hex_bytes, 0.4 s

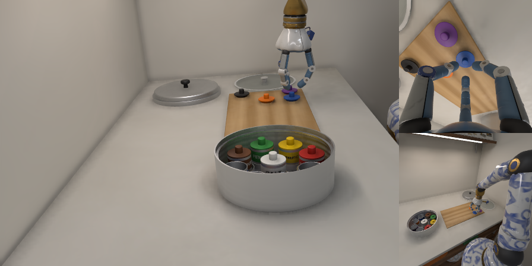R 221 328 1136, -7 100 0, 33 2 -94, 30, tips 0 -23 146, 20 12 146, -20 12 147. Base. Camera 388, -4 37 93, 99 10 0

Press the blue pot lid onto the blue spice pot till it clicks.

8147E5807800800800C9F800800800800800800800800800800800800
